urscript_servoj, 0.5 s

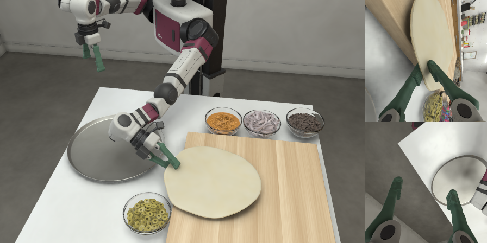R joints 112 -3 13 -154 115 -148, 496 83 1145, 0 0 -100, 0 100 0, 100. L joints 56 29 31 -35 -106 8, 475 547 979, -40 76 -51, -24 45 86, 8. Torso joints 724. Camera 952 1220 1850, -46 -61 -64, -80 60 0
servoj([1.9514, -0.0470, 0.2243, -2.6853, 2.0080, -2.5849]) # right
rq_move(0) # right
servoj([0.9787, 0.5061, 0.5463, -0.6143, -1.8452, 0.1457]) # left
rq_move(234) # left
set_torso([0.724])

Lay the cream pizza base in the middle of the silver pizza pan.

servoj([1.9621, -0.0459, 0.1968, -2.6850, 1.9938, -2.5926]) # right
servoj([0.9744, 0.5055, 0.5571, -0.6126, -1.8517, 0.1433]) # left
rq_move(240) # left
set_torso([0.777])
